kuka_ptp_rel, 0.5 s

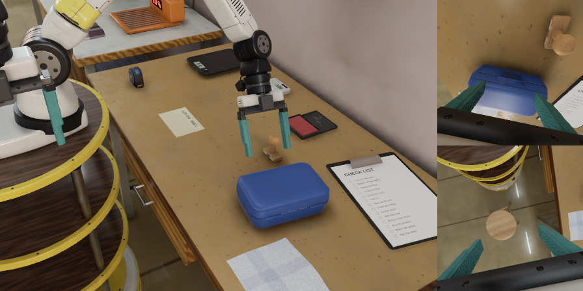R joints -30 18 1 92 -8 75 33, 511 48 389, 0 0 -100, 0 100 0, 110. L joints 75 32 9 107 45 34 -117, 404 602 113, 52 -9 -85, 17 98 0, 96. Camera 1099 67 776, -70 39 -60, 48 88 1

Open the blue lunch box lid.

L: PTP_REL {A1 1.48, A2 4.15, A3 1.97, A4 -0.12, A5 2.35, A6 -3.44, A7 -3.39}
L: GRIP(86.0)
